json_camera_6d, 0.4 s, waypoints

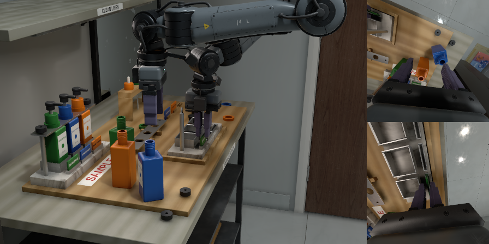R 57 28 1383, 0 94 34, 96 10 -27, 15. L -70 -19 1136, 0 94 34, -12 34 -93, 72. Base. Camera 580, 0 -94 -34
{"right": {"position": [0.057, 0.028, 1.383], "rotation": [0.288, -0.329, 0.899, 0.958, 0.096, -0.271], "gripper": 0.015}, "left": {"position": [-0.070, -0.019, 1.136], "rotation": [0.992, 0.038, -0.116, -0.122, 0.339, -0.933], "gripper": 0.072}, "base": [0.000, 0.000, 0.000]}

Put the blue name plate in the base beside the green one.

{"right": {"position": [0.027, -0.017, 1.450], "rotation": [0.287, -0.330, 0.899, 0.958, 0.095, -0.271], "gripper": 0.015}, "left": {"position": [-0.070, -0.019, 1.136], "rotation": [0.992, 0.038, -0.116, -0.122, 0.340, -0.933], "gripper": 0.072}, "base": [0.000, 0.000, 0.000]}
